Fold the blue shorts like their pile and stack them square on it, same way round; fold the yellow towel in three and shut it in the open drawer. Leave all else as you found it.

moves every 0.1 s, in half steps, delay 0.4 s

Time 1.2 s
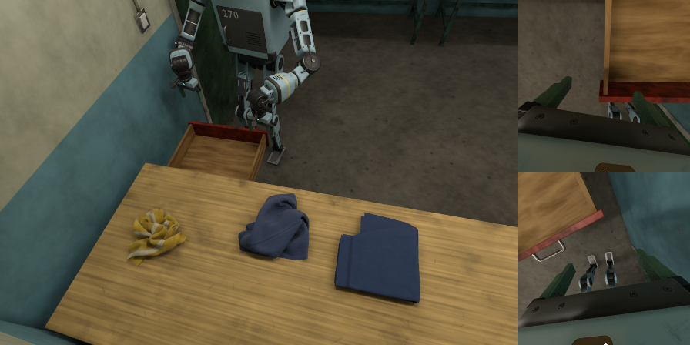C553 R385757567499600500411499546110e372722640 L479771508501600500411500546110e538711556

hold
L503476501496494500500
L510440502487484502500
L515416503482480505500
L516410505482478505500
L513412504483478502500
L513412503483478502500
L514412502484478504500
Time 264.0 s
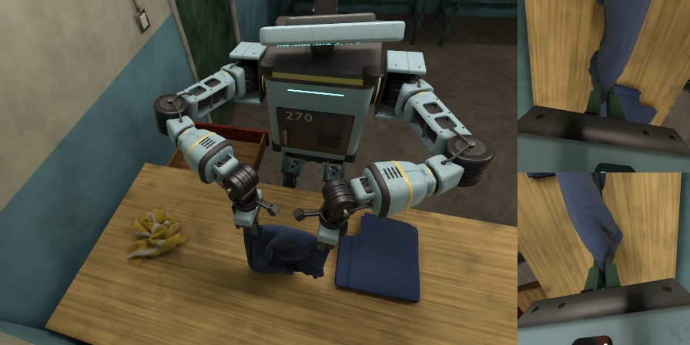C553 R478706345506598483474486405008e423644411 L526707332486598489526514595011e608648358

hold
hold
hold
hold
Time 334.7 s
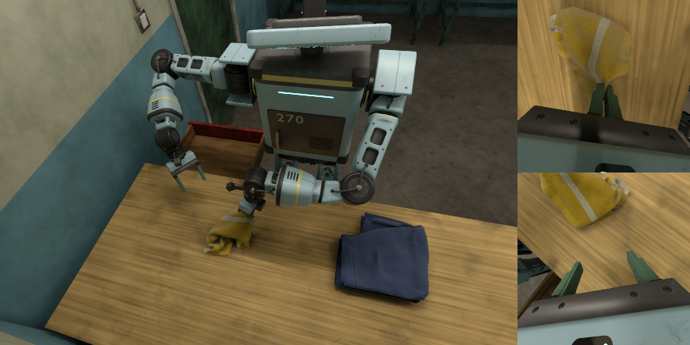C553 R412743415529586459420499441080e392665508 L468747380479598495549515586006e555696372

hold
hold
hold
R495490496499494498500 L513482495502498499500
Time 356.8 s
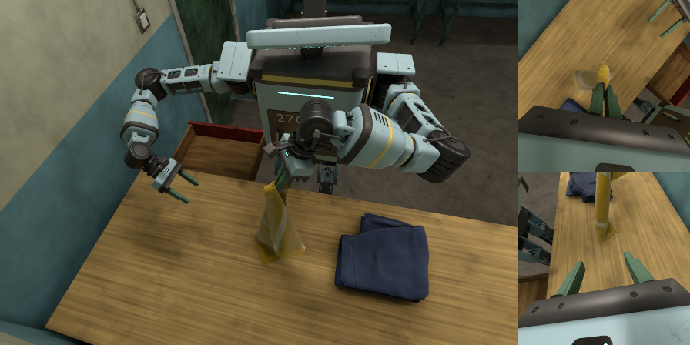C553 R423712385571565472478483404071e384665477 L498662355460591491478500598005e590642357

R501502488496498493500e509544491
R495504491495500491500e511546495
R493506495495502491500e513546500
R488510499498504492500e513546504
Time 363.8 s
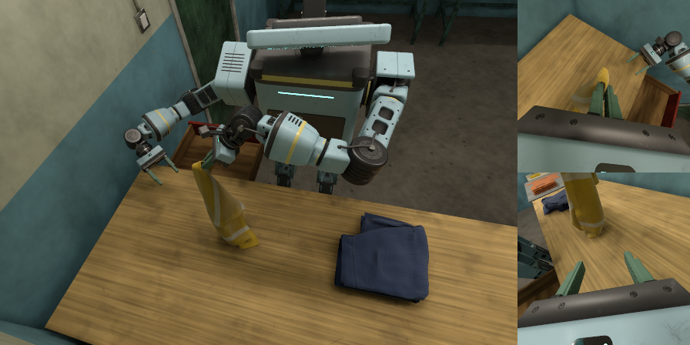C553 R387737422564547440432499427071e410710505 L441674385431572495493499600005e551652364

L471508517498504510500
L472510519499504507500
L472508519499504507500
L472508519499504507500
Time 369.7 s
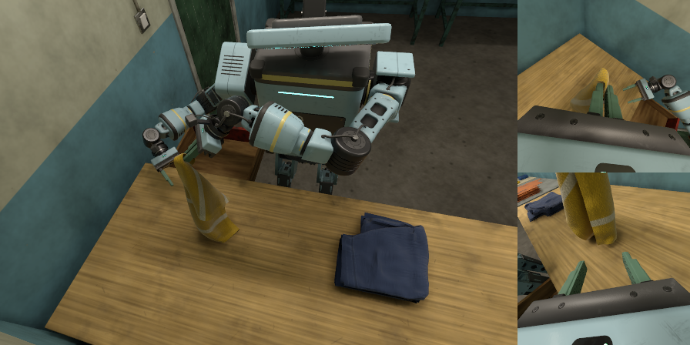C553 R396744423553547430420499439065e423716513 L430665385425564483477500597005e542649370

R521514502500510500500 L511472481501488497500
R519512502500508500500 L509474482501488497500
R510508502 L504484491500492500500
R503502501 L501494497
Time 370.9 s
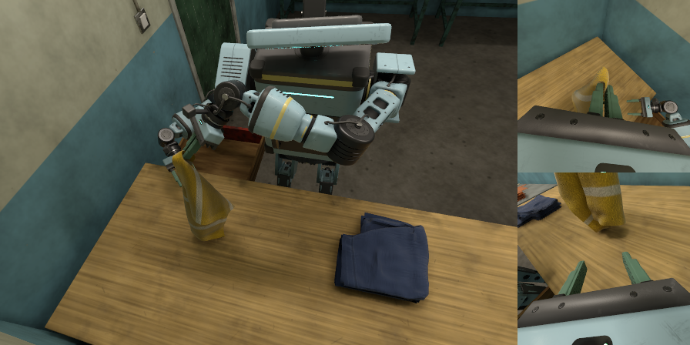C553 R404749423545546424414500449065e435720518 L434654378431567471461500592005e542640372

hold
hold
hold
hold
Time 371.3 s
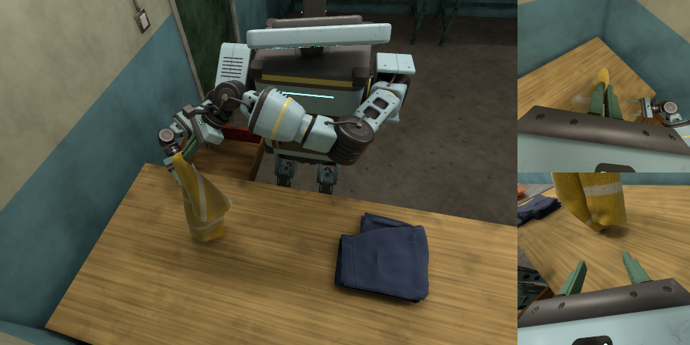C553 R404749424545546424414500449065e435720518 L434654378431567471461500592005e542640372

hold
hold
hold
hold
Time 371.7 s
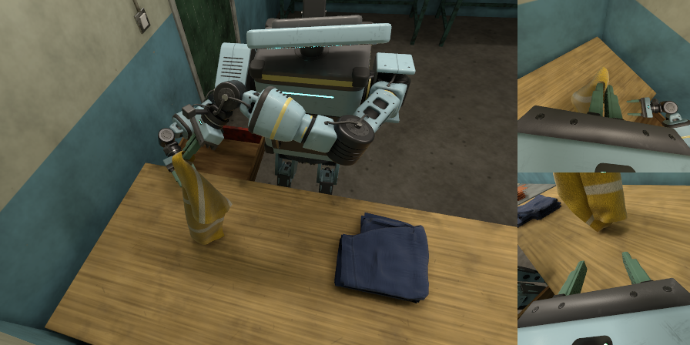C553 R404749424545546424414500449065e435720518 L434654378431567471461500592005e542640372

hold
hold
hold
hold
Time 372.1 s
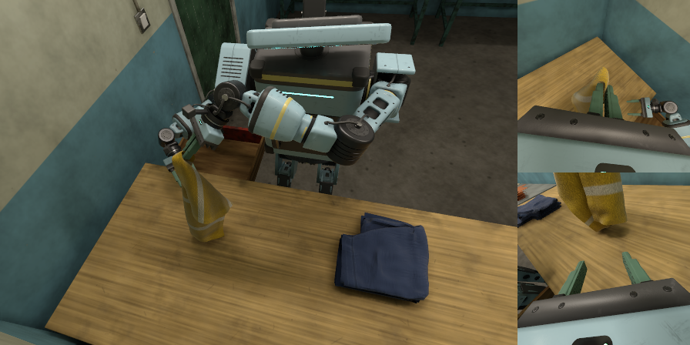C553 R404749424545546424414500449065e435720518 L434654378431567471461500592005e542640372

hold
hold
hold
hold
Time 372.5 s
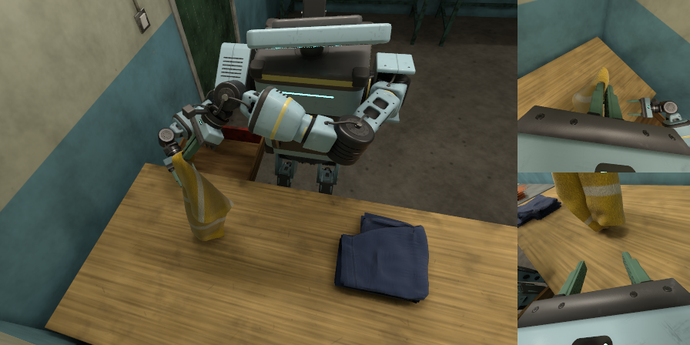C553 R404749424545546424414500449065e435720518 L434654378431567471461500592005e542640372

hold
hold
hold
hold
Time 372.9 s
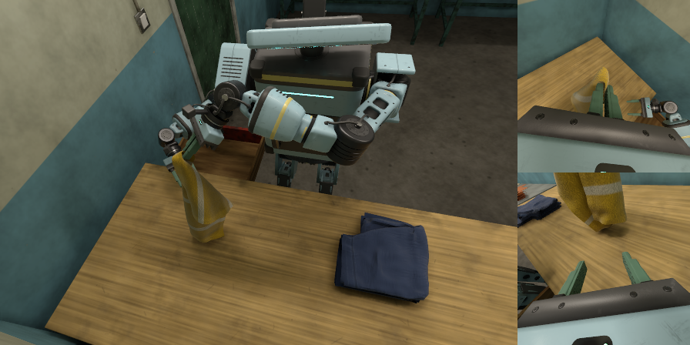C553 R404749424545546424414500449065e435720518 L434654378431567471461500592005e542640372

hold
hold
hold
hold
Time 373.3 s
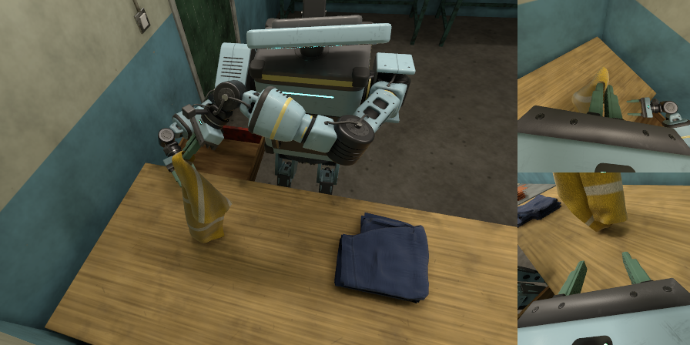C553 R404749424545546424414500449065e435720518 L434654378431567471461500592005e542640372

hold
hold
hold
hold
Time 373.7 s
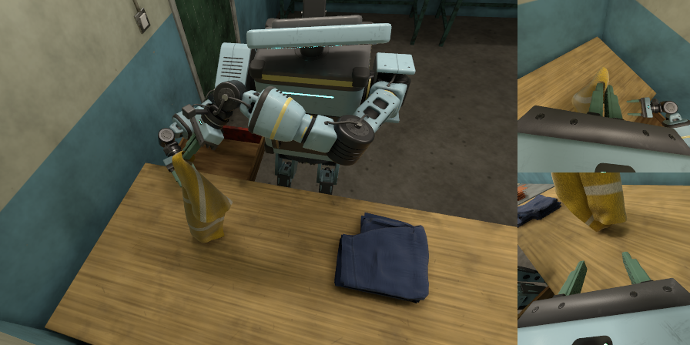C553 R404749424545546424414500449065e435720518 L434654378431567471461500592005e542640372

hold
hold
hold
hold
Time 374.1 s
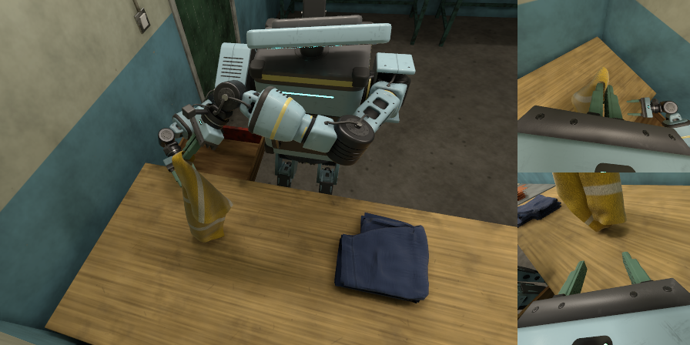C553 R404749424545546424414500449065e435720518 L434654378431567471461500592005e542640372

L502500499
R499500498 L503500496 B500500499
R499500494 L504500494500498500500 B500500497
R501500488500498500500 L504500494 B499501495
R502500486500496500500 L506498490500496500500 B499501492
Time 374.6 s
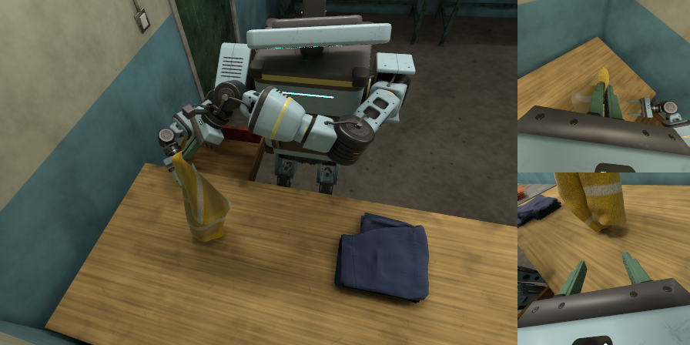C553 R404749424545546424414500449065e435720518 L434654378431567471461500592005e542640372

R503498483500496500500 L509498486500494500500 B499501490
R502498479500496500500 L509500482500494500500e511492495 B499502488
R502500474500494500500 L511500478500494500500 B499502486
R502500470500494500500 L515498477500494500500 B499502484
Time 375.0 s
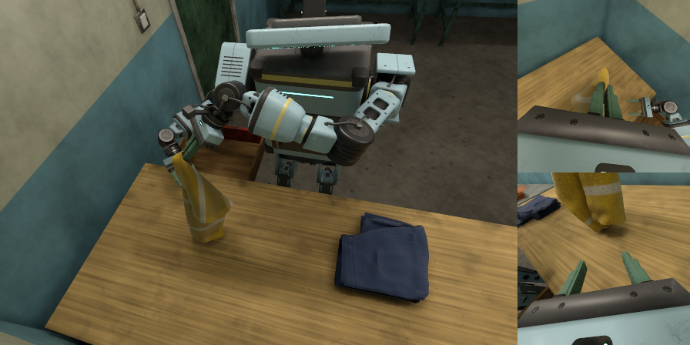C553 R404749423545546424414500449065e435721518 L434654378431567472461500592005e542640372

R501500468500494500500 L515498477500494500500 B499502483
R505500466500492500500 L514500475500492500500 B498502481
R504500464500492500500 L517500471500490500500 B498503480
R503500462500492500500 L518500470498490501500 B498503478
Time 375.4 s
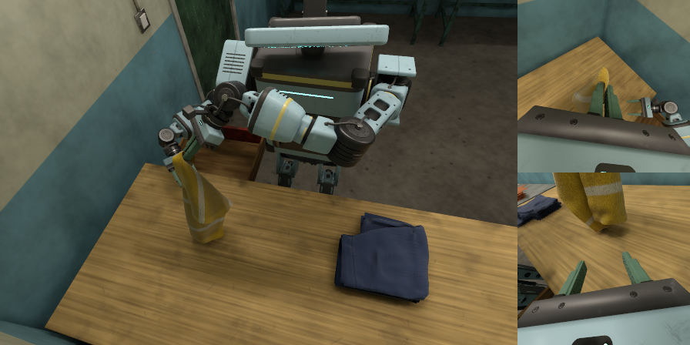C553 R404749423545546424414500449065e435721519 L434654378431567471461500592005e542639370

R504498460500490500500 L520498469498490501500 B499503478
R503498458500490500500 L518500469500490500500 B498503477
R505500457500492500500 L517500467500492500500 B498503477
R506500459501492502500 L519500468500490500500 B498503477
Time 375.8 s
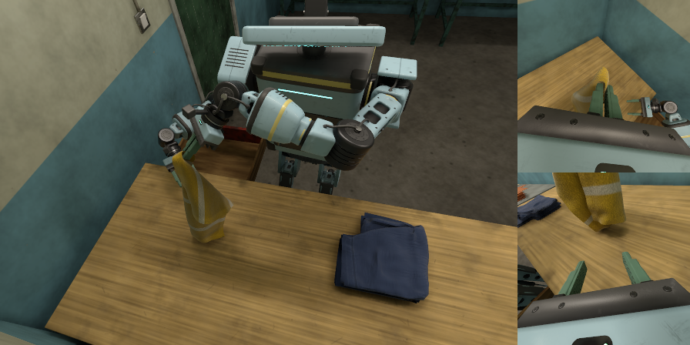C553 R404749424545546423414500449065e435722519 L434654378431567471461500592005e541639368

R504500460501492502500 L520498469500490500500 B498503477
R504500460500490500500 L518500469500490500500 B498503477
R502500461500490500500 L518500469500490500500 B499503478
R503498462500492500500 L517500471500492500500 B499502479
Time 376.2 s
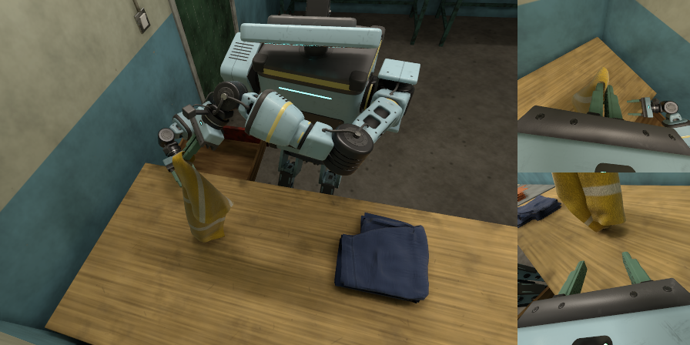C553 R404749423545546423414500449065e435723519 L434654378431566471461500592005e540640364

R504500464500494500500 L517500471500492500500 B498502480
R503500467500494500500 L514500475500492500500 B498503481
R502498470500492500500 L513498478500492500500e515494490 B498503482
R503498471500492500500 L513500478500494500500e513492491 B499502484
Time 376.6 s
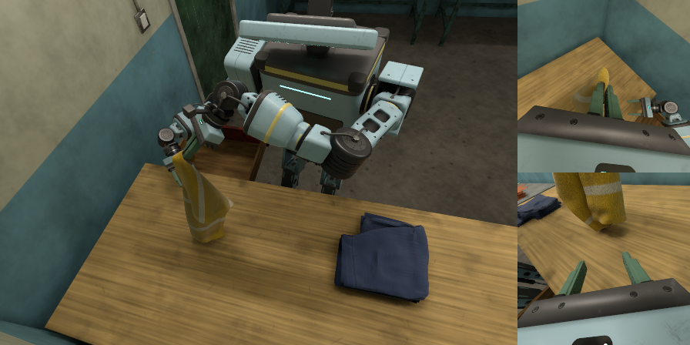C553 R404749424545546424414499449065e435724518 L434653378431567471461500592005e538640361

R502500474 L511500478500494500500 B499501486
R500500478500496500500 L509498482500494500500 B499501488
R500500482500496500500 L507498487500496500500 B499501490
R503500487 L506500490500496500500 B499501492
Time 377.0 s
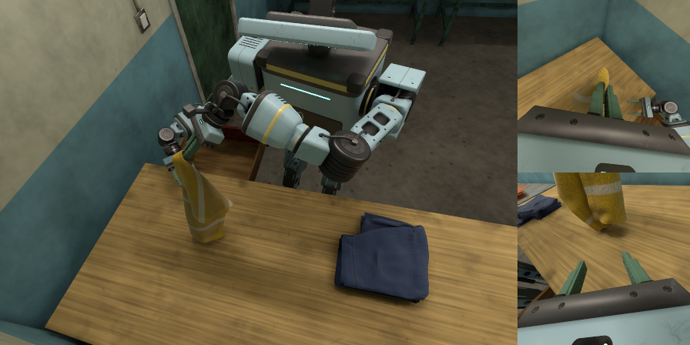C553 R404749424545546424414500449065e436724517 L434654378431567471461500592005e537639359

R503500489500498500500 L505500493 B500501494
L503500496
hold
hold
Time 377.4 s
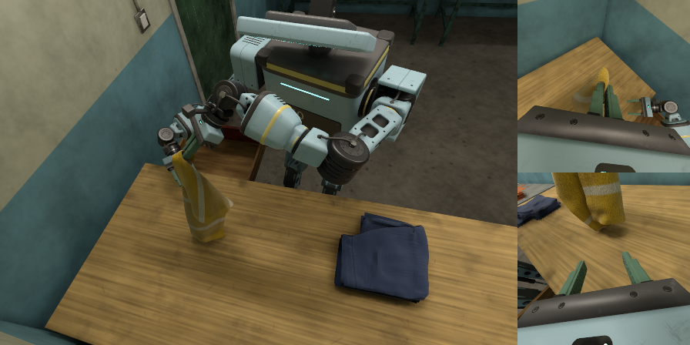C553 R404749424544546423414500450065e437724517 L434654378431567472461500592005e536639357

hold
hold
hold
hold
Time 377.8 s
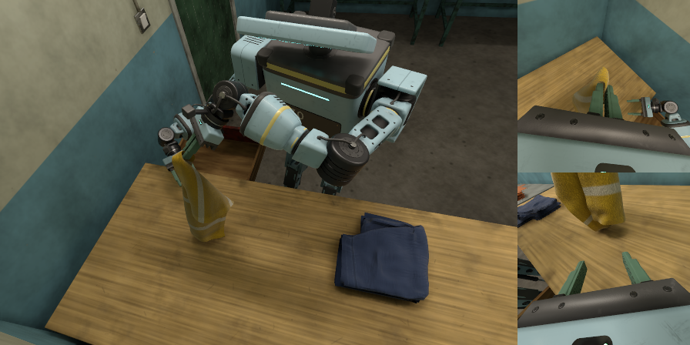C553 R404749424545546423414500450065e437724516 L434654378431567472462500592005e535639357

hold
hold
R500500500500500500495 L500502500
R500502500500506500500 L498510501
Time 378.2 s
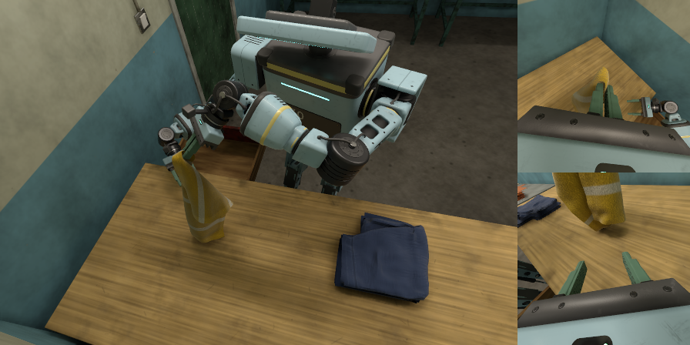C553 R404749424545546423414500450065e437724516 L434654378431567472462500592005e535639357

R499502498503514501495 L494522501499502503500
R498504501503516501500 L492528502
R498504501503516501496 L493528499499502503500
R498504501503516501500 L491528500
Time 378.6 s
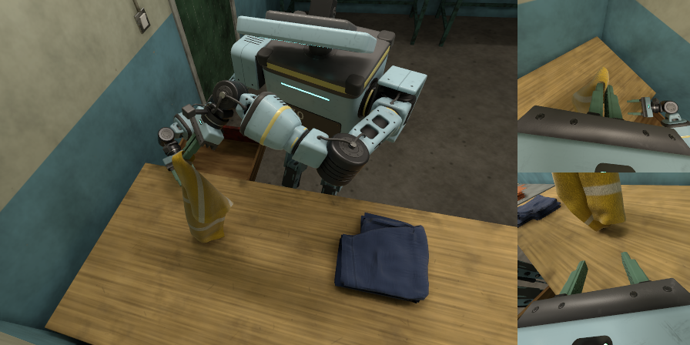C553 R404749424544546423413500450060e437724516 L434654378431567472462500592005e535639357

R498502501503514501497 L491530500498502501500
R498504501503514501500 L492528502499502503500
R498504501503516501500 L490524503499502503500
R498504501502514499500 L484516504499502503500
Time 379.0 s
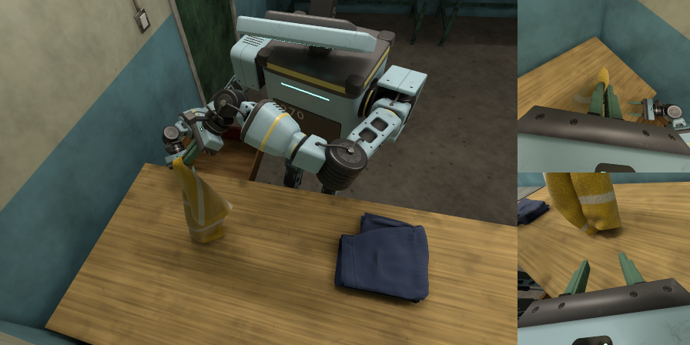C553 R403750424534548419408500461053e441725520 L432660378430565472463500593005e535643356

R498502501500510500500 L478508509499504503500
R500504500500510500500 L473504509497506504500
R500504500500510500500 L471502510497506504500
R500504500500510500500 L471502510499504503500
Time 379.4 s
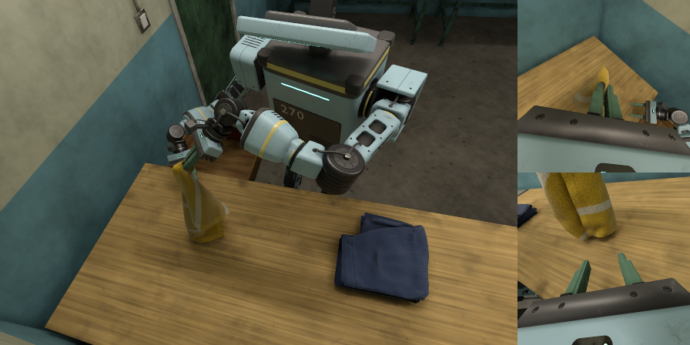C553 R403750424525550417404500472050e444726523 L430666378428564473465500594005e534647355

R500504500503510501500 L473502509499504503500
R500504500503510501500 L474502511500506504500e488500511
R498504501500510500500 L474502511500506504500
R501504502500510500500 L473502509499506503500
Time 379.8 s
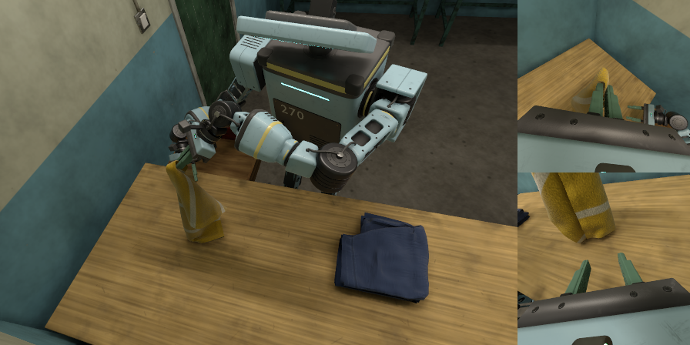C553 R403751424518550415402500479050e447727524 L424667380426562475468500595005e531649358

R501504502502510499500 L473504509499506503500
R500504500502510499500 L474502511499504503500
R498504501500510500500 L473502509497504504500
R498504501500510500500 L471502510498506505500
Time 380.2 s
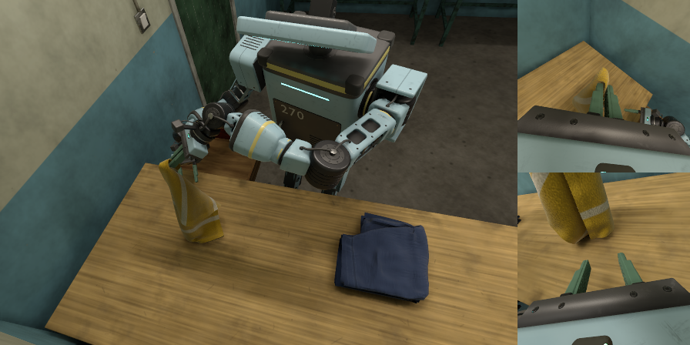C553 R403752424511551415401500487050e450728525 L418667383423560478472500596005e528649361

R500504500503510501500 L473502509500506504500
R502504499503510501500 L473502509499506503500
R501504502500510500500 L474502511499506503500
R499504503500510500500 L474504511499506503500
